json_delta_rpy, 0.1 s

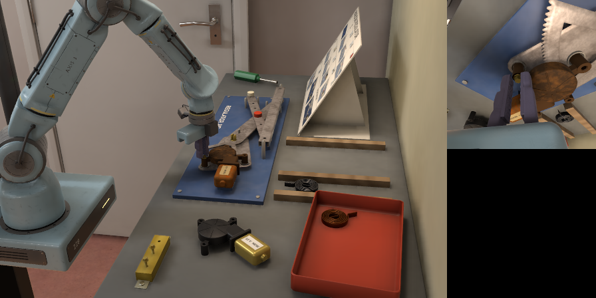R 432 257 56, 1 0 -100, 49 87 0, 12. Base. Camera 768 -1007 727, -19 87 -46, 98 20 -4

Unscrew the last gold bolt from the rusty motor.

{"arm": {"position": {"x": -0.3, "y": -1.1, "z": -1.3}}}
